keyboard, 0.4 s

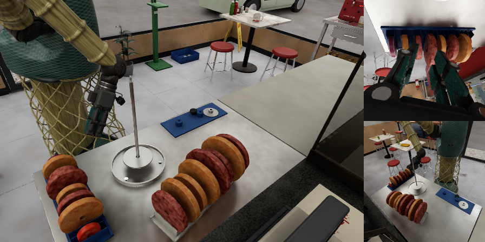R -288 542 644, -29 80 -52, 50 -34 -80, 32. Camera 744, 3 60 80, 100 -5 0

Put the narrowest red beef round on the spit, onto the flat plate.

> a35 f18 s49 i13 q4 j6
